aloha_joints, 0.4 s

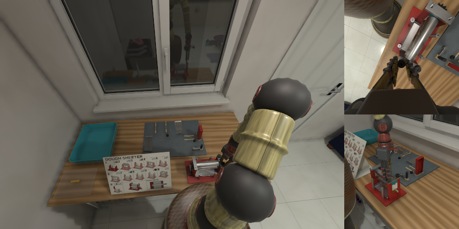R joints 59 7 43 115 1 15 -158, 225 -321 198, 1 0 -100, 99 14 1, 22. Torso joints 379. Base. Camera 44 151 1090, 60 -31 -74, -46 -89 0
[1.030, 0.115, 0.754, 2.008, 0.014, 0.255, -2.755, 0.17, 0.379, 0.000, 0.000, 0.000]

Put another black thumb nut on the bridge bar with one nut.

[1.026, 0.124, 0.753, 2.003, -0.005, 0.263, -2.732, 0.00, 0.379, 0.000, 0.000, 0.000]
